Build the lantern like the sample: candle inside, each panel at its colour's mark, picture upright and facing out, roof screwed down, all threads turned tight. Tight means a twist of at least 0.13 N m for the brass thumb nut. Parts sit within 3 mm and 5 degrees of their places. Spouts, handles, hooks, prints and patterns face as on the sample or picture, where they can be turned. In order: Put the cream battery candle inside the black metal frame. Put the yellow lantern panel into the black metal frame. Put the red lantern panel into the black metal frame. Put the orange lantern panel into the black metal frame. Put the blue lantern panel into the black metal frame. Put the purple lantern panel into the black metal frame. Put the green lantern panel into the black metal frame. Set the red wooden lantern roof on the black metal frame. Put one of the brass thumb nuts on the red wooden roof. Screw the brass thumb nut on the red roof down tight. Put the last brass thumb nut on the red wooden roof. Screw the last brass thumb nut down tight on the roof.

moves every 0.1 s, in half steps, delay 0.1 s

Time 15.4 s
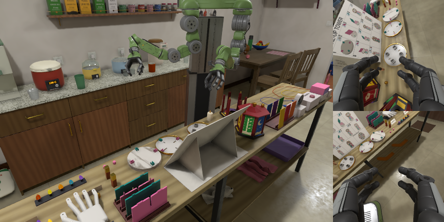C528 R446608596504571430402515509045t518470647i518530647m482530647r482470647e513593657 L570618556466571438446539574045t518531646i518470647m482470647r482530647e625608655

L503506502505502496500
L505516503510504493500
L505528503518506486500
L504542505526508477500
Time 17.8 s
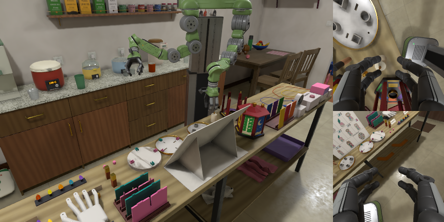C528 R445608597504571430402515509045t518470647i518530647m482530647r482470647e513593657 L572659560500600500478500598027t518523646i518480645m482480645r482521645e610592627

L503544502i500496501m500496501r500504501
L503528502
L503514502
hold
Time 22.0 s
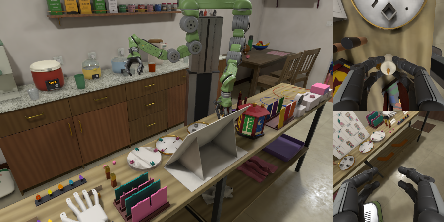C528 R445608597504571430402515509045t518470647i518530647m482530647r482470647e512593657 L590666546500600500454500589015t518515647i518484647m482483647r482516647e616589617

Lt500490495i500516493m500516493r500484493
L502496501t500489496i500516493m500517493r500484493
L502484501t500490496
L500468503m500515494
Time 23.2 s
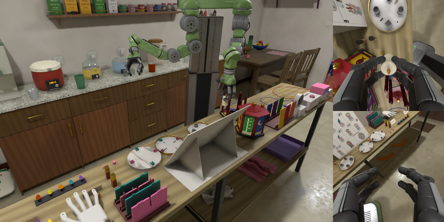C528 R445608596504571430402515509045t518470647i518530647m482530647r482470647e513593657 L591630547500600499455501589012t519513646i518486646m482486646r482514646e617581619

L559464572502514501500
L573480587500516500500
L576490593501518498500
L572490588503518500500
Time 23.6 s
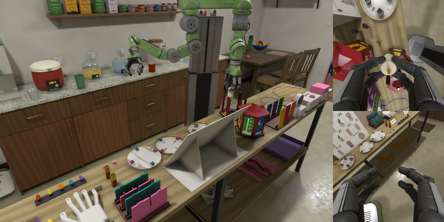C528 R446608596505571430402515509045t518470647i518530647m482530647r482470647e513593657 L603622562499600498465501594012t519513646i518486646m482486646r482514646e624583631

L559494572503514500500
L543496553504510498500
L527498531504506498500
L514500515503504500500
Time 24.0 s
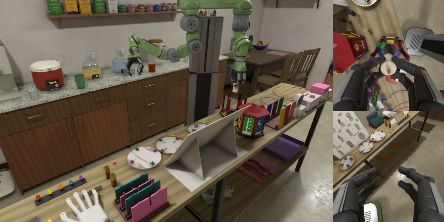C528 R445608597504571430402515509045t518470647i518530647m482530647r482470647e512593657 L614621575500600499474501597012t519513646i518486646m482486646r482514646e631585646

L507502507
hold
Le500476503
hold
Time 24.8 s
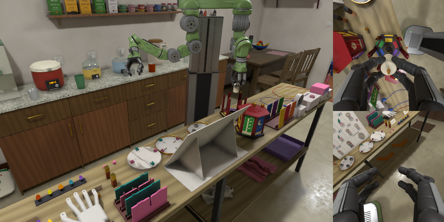C528 R445608597504571430402515509045t518470647i518530647m482530647r482470647e512593657 L614625576500600500475500597012t519513646i518486646m482486646r482514646e631586647

L503588502
Re500496500 L504602505500502500500e501538508
L502598504
L502592504
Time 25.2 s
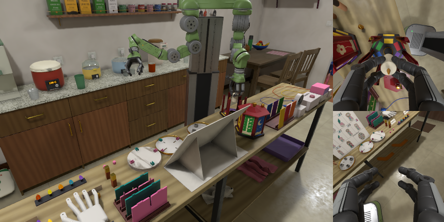C528 R445608596504571430402515509045t518470647i518530647m482530647r482470647e512593657 L615645576500600501475499597012t519513646i518486646m482486646r482514646e632593650

L502576504
L502546504
L502522504t499491496i501514494m501513494r501485494
Li501514494m501513494r501485494
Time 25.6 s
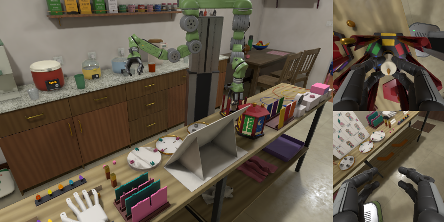C528 R445608596504571430402515509045t518470647i518530647m482530647r482470647e512593657 L615656576500600501476499597012t519513646i518486646m482486646r482514646e632597651

Li501514494m501513495r501485494
Li501514494m501514495r501485494
Li501514494m501514495r501485494
L502500501i501514494m501514494r501485494
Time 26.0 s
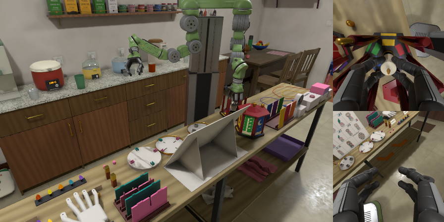C528 R445608597504571430402515509045t518470647i518530647m482530647r482470647e512593657 L615656576500600500476500597012t519513646i518486646m482486646r482514646e632598651

L502508501i501514494m501514494r501485494
L502514501i502514494m502514494r502485494
L499518502i502514494m502514494r502485494
L499520502i502514494m502514494r502485494
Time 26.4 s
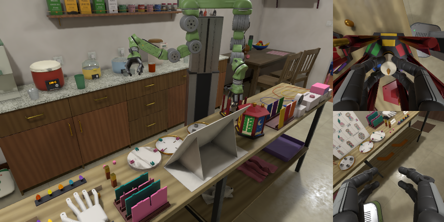C528 R445608597504571430402515509045t518470647i518530647m482530647r482470647e512593657 L615658576500600500476500597012t519513646i518486646m482486646r482514646e632598651

L502520501i502514494m502514494r502485494
L502516501i502514494m502514494r502485494
L502510501497500500500i502514494m502514494r502485494
Li502514494m502514494r502485494
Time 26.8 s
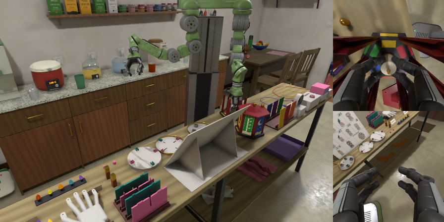C528 R445608597504571430402515509045t518470647i518530647m482530647r482470647e512593657 L615662576500600500476500597012t519513646i518486646m482486646r482514646e632599651

Li502514494m502513494r502485494
Li502514494m502513494r502485494e498526496
Li502514494m502514494r502485494e498526496
Lt499491496i502514494m502514495r502485494
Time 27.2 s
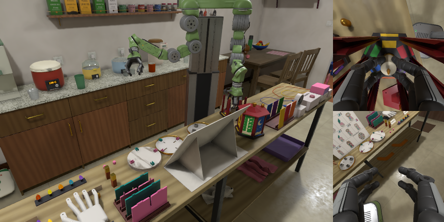C528 R445608597504571430402515509045t518470647i518530647m482530647r482470647e512593657 L615662576500600499476500597012t519513646i518486646m482486646r482514646e632600651

Lt499493497i501511496m501510496r501489496
Lt500498499i500504499m500504499r500496499
Lt500501500i500499500m500499500r500501500e498518496
Lt500501500i500499500m500499500r500501500e498518496
Lt500502500i500498500m500498500r500502500e498518496
Lt500502500i500498500m500498500r500502500e498518496
Lt500505500i500495500m500495500r500505500e498518496
Lt499506500i500494500m500494500r500506500e498518496
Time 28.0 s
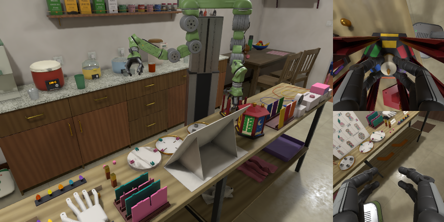C528 R445608597504571430402515509045t518470647i518530647m482530647r482470647e512593657 L615662576500600500476500597020t519518646i518482646m482482646r482518646e632601651

Le498518496
L500498503500500500500t500502501
Lm500499501r500500501
hold
hold
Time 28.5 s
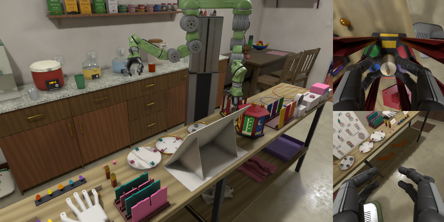C528 R445608597504571430402515509045t518470647i518530647m482530647r482470647e512593657 L614662576500600500476500597029t519522647i518477646m482477647r482522647e632601651

hold
Re500498500 L502484501t500497500i500502501m500503500r500496500e500514497
L503464502t500494500i500504501m500506500r500494500e500506497
L503432502r500494500e499488494
L502404501t500496500i500506500m500505500
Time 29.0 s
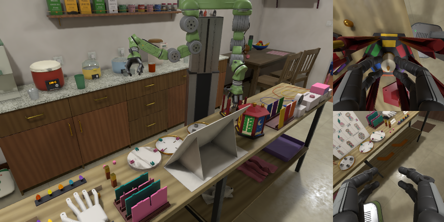C528 R445608596504571430402515509045t518470647i518530647m482530647r482470647e513592657 L615658576500600500476500597022t519518647i518480647m482481647r482518647e632602651

L500388503t500497499i500506498m500505498r500495498
L503384502503504500500t500493497i500511496m500510496r500490496
L516400492501518498500t499500500i500501500m500501500r500501500
L533424482501538498500r500503501
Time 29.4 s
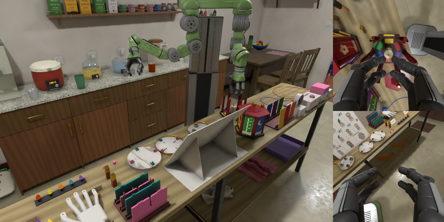C528 R445608597504571429402515509045t518470647i518530647m482530647r482470647e513592657 L615635576500600499478501598008t519512645i518488645m482489645r482510645e632593649

L555456468500566500500m500496502
L571478455500588500500
L580492449501600498500
L583496449500602497500
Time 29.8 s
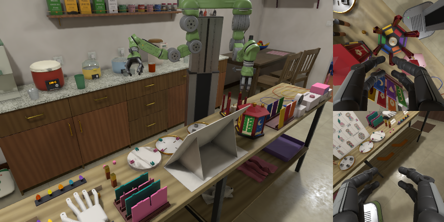C528 R446608597504571430402515509045t518470647i518530647m482530647r482470647e513592657 L629626566500600500538500593014t518515647i518485647m482486646r482515646e635588639

L582498450498604496500
L581498452498604496500
L581498452500604497500
L582498450500604497500
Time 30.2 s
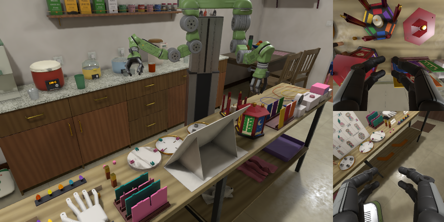C528 R446608596504571430402515509045t518470647i518530647m482530647r482470647e513592657 L644626557501600499587500550014t518515647i518485647m482486646r482515646e639590631

L583498449498604496500
L583500449498604496500
L580500449498606496500
L579502451498602496500
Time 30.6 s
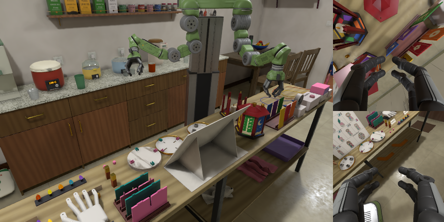C528 R446608596504571430402515509045t518470647i518530647m482530647r482470647e513592657 L663627544501600498595498468014t518515647i518485647m482486646r482515646e649589617

L570516457498590496500
L558534467498574496500
L536550481498548496500
L516556492498524496500
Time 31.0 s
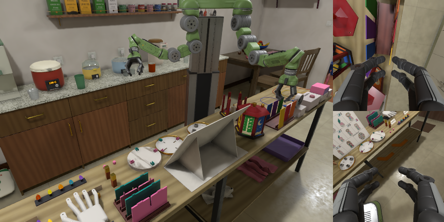C528 R446608596504571430402515509045t518470647i518530647m482530647r482470647e513592657 L675631537502600498567497426014t518515647i518485647m482486646r482515646e655586611

L504542498498508499500
L500520500
L500506503
hold
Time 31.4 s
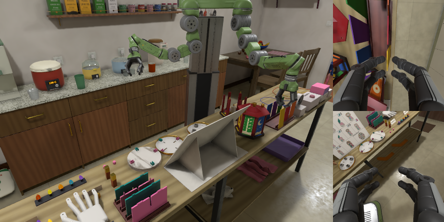C528 R446608597504571430402515509045t518470647i518530647m482530647r482470647e513592657 L676639536502600497562497422014t518515647i518485647m482486646r482515646e655587611

L500500503
hold
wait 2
L500510503
L500524503
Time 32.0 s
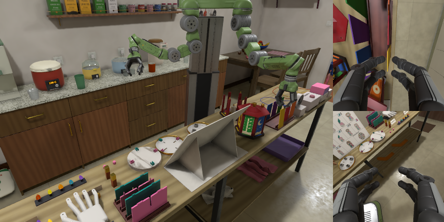C528 R446608597504571430402515509045t518470647i518530647m482530647r482470647e513592657 L676640536502600497562496422014t518515647i518485647m482486646r482515646e655587612

L502540504500498500500
L502548504498498499500
L502546504498498499500
L501534506
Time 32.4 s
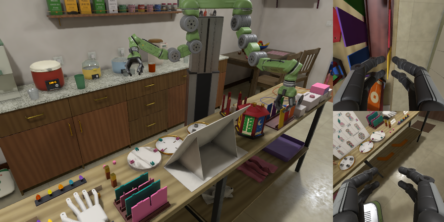C528 R446608597504571430402515509045t518470647i518530647m482530647r482470647e513592657 L676648536503600497563496422014t518515647i518485647m482486646r482515646e655589612

L500514503
hold
hold
hold
Lt500495500i500505500m500505500r500496500
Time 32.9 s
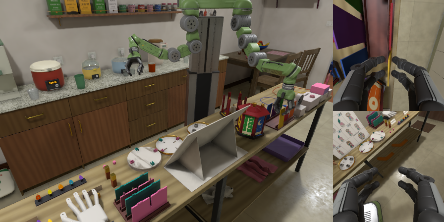C528 R446608597504571430402515509045t518470647i518530647m482530647r482470647e513592657 L676651536503600497563496423014t518515647i518485647m482486646r482515646e655590613

hold
Lt500495500i500505500m500505500r500496500
Lt500495500i500505500m500505500r500496500
Lt500495500i500505500m500505500r500496500
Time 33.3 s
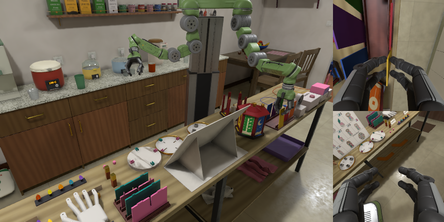C528 R446608597504571430402515509045t518470647i518530647m482530647r482470647e513592657 L676651536503600497563496423003t518509647i518490647m482491647r482510646e655590613

Lt500495500i500505500m500505500r500496500
Lt501499499i500502499m500502499r500499500
Lt501494497i500510495m500509496r500492496
Lt500489494i500517491m500516491r500485492
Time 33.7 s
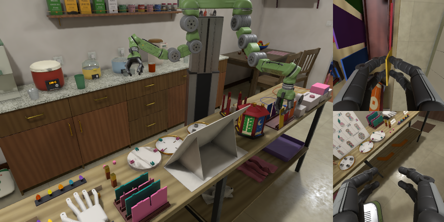C528 R446608597504571430402515509045t518470647i518530647m482530647r482470647e513592657 L676651536503600497563496423000t518508647i518491647m482493647r482509647e655590613

Lt500486493i500520489m500520489r500481490
L500492503m500519490
L500480503
L500456503i500519490
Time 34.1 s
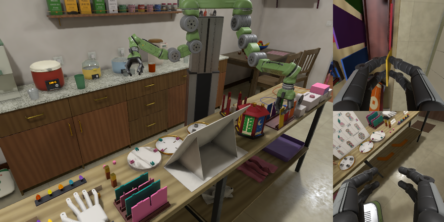C528 R446608596504571430402515509045t518470647i518530647m482530647r482470647e513592657 L676650536503600497563496423000t518506646i518493646m482494646r482508646e655590613

L500426503
L500402503
L500390503
L494388505502496501500
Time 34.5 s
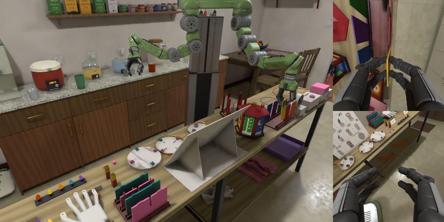C528 R446608597504571430402515509045t518470647i518530647m482530647r482470647e513592657 L676634536503600496563495423000t518506646i518493646m482494646r482508646e655588612

L483400510502490501500
L461424521502478501500
L431450535500464503500
L409472546502454504500
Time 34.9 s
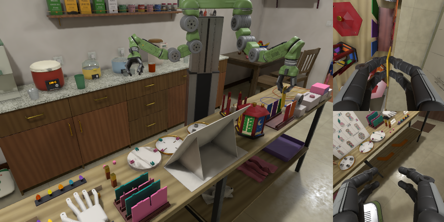C528 R446608596504571430402515509045t518470647i518530647m482530647r482470647e513592657 L670616539503600496571495430000t518506646i518493646m482494646r482508646e654582611

L396482553502448504500
L390486554502446504500
L391488553502444504500
L394490552504444505500
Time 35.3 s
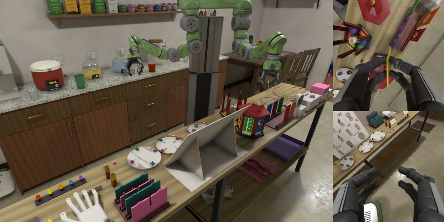C528 R445608597504571430402515509045t518470647i518530647m482530647r482470647e513592657 L645612550502600497594497466000t518506646i518493646m482494646r482508646e641579623

L394490552504446505500
L394490552502446504500
L397490552503446502500
L409492545503452502500
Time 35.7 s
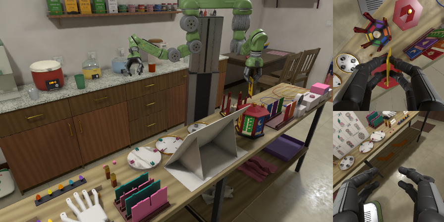C528 R446608596504571430402515509045t518470647i518530647m482530647r482470647e513592657 L626610559502600498600498499000t518506646i518493646m482494646r482508646e634575631

L430494536503462502500
L453496525502474504500
Re500502500 L475498514500486503500e492478511
L490498507e495486504
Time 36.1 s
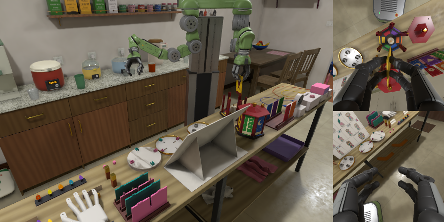C528 R445608597504571430402515509045t518470647i518530647m482530647r482470647e513592657 L612609566501600500597499524000t518506646i518493646m482494646r482508646e629570637

hold
L499500504502500501500
L500498503
hold
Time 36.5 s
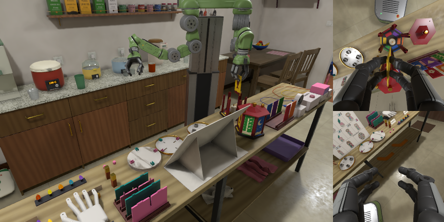C528 R446608596504571430402515509045t518470647i518530647m482530647r482470647e513592657 L612609566500600500597500525000t518506646i518493646m482494646r482508646e629569637

L497500505497500500500
L487500511496500499500
Re500498500 L473502517493502500500e490524517
L455504525488504499500
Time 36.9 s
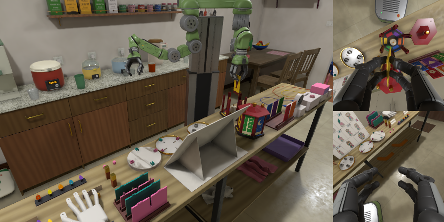C528 R445608596504571430402515509045t518470647i518530647m482530647r482470647e513592657 L610609567501600498597500525000t518506646i518493646m482494646r482508646e628570638

L453510525488504499500
L462514519490504500500
L479518512
L492512504
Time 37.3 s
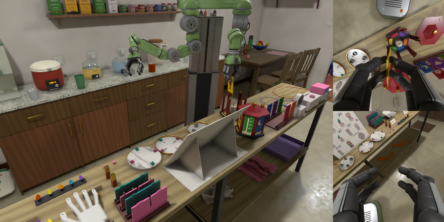C528 R445608597504571429402515509045t518470647i518530647m482530647r482470647e513592657 L600612571501600491598501522000t518506646i518493646m482494646r482508646e626577644

hold
L504500501
hold
Lt499486493i501519491m501518491r501482491
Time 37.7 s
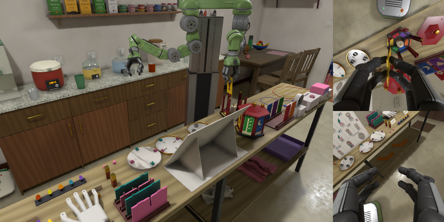C528 R446608596504571430402515509045t518470647i518530647m482530647r482470647e513592657 L600613570501600491598501522000t518506646i518493646m482494646r482508646e625578644

hold
L502500501
L506502499
L506504499502498501500
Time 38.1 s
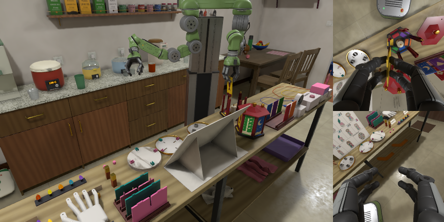C528 R445608597504571430402515509045t518470647i518530647m482530647r482470647e513592657 L600613570501600491598501522000t518506646i518493646m482494646r482508646e625578644

L504510501
L503514502500500500500
L502516504
L500512503
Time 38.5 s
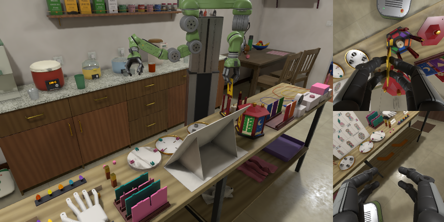C528 R446608596504571430402515509045t518470647i518530647m482530647r482470647e513592657 L601615570500600491597501522000t518506646i518493646m482494646r482508646e626579643

L500508503
L502506501
L503506500
L504508501498500499500
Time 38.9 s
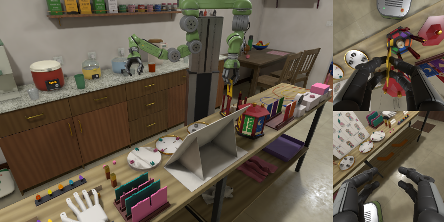C528 R445608597504571429402515509045t518470647i518530647m482530647r482470647e513592657 L600617570500600491598502522000t518506646i518493646m482494646r482508646e626580644

L504510505496500499500
L500512510494500498500
L499516512492500497500
L501518508492500497500t500487493i501519490m501518490r501483491
